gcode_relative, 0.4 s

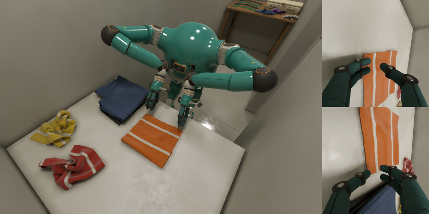R 477 -43 862, 71 6 -70, 71 -6 71, 20, tips 0 -19 146, 12 18 147, -12 18 146. L 497 143 859, 72 12 -69, 70 -6 72, 20, tips 0 19 145, 12 -18 146, -12 -18 146. Base. Camera 933 241 1490, -58 -29 -76, -46 89 2

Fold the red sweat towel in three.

T1 G91 G1 X16.4 Y-2.3 Z7.0 A4.0 B3.5 C-8.0 S42.1
T1 M100 (thumb) 0.0 -9.0 0.0
T1 M100 (index) 0.0 9.0 0.0
T1 M100 (middle) 0.0 8.5 0.0
T2 G91 G1 X10.1 Y-0.6 Z7.4 A2.4 B0.9 C-3.9 S35.3
T2 M100 (thumb) 0.0 6.0 0.0
T2 M100 (index) 0.0 -5.4 0.0
T2 M100 (middle) 0.0 -5.8 0.0
